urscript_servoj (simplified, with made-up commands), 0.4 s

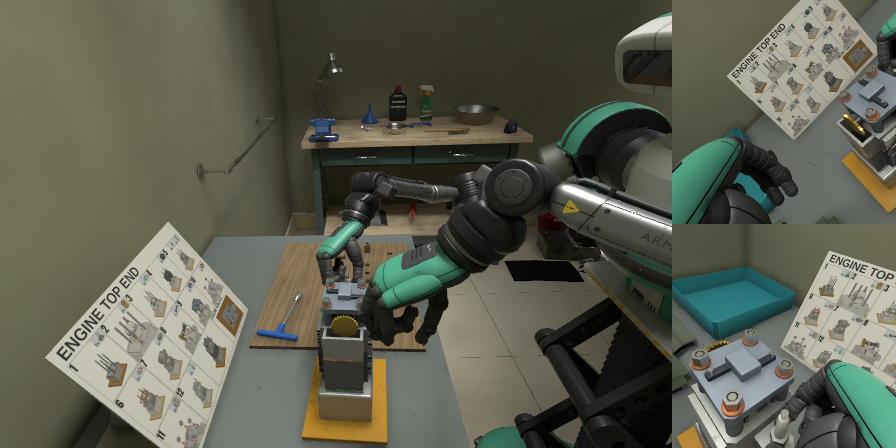R joints 62 21 -45 80 67 -68 22, 586 15 202, -21 43 -88, 89 45 0, 4, tips 15 33 124, 16 60 125, 6 43 73, -10 41 65, -21 39 59. L joints 122 68 -102 112 84 -69 36, 509 248 314, -2 0 -100, -99 17 2, 24, tips 15 -28 124, 24 -66 125, 6 -67 125, -10 -40 66, -21 -39 59. Torso joints 280. Base. Camera 562 617 646, 6 -89 -44, -100 -5 -4
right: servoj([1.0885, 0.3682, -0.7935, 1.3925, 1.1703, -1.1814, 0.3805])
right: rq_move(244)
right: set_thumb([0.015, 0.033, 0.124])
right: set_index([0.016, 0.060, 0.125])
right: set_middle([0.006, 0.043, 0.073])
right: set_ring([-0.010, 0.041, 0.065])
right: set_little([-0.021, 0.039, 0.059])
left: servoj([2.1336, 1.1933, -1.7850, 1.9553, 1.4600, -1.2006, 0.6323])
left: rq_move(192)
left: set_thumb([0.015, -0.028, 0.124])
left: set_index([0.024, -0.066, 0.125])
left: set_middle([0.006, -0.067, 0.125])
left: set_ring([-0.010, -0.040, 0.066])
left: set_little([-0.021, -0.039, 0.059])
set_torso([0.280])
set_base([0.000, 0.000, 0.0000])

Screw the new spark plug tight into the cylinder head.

right: servoj([0.9671, 0.3208, -0.8477, 1.7239, 0.4017, -1.4298, 1.4056])
right: rq_move(255)
right: set_thumb([0.017, 0.052, 0.118])
right: set_index([0.019, 0.042, 0.118])
right: set_middle([0.006, 0.044, 0.068])
right: set_ring([-0.010, 0.041, 0.060])
right: set_little([-0.020, 0.040, 0.055])
left: servoj([2.1330, 1.1935, -1.7857, 1.9571, 1.4582, -1.2000, 0.6342])
left: set_thumb([0.015, -0.027, 0.124])
left: set_ring([-0.010, -0.041, 0.066])
